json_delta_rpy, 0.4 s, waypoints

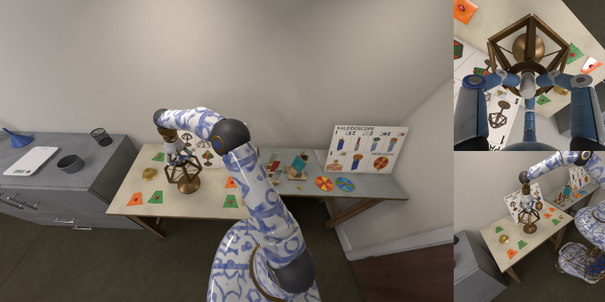R 471 402 237, 0 0 -100, -9 100 0, 29, tips 0 -25 132, 19 9 132, -18 12 132. Base. Camera 18 153 833, 66 2 -75, 3 -100 0

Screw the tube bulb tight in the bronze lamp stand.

{"arm": {"position": {"x": -1.0, "y": -2.2, "z": -3.3}, "rotation": {"roll": -0.1, "pitch": 0.0, "yaw": 55.4}, "grip": 0.22, "thumb": {"thumb_x": 0.0, "thumb_y": -3.1, "thumb_z": 1.0}, "index": {"index_x": 2.1, "index_y": 0.2, "index_z": 1.4}, "middle": {"middle_x": -0.3, "middle_y": -0.9, "middle_z": 0.1}}, "base": {"forward": 0.5, "left": -0.7, "turn_left": 0.0}}
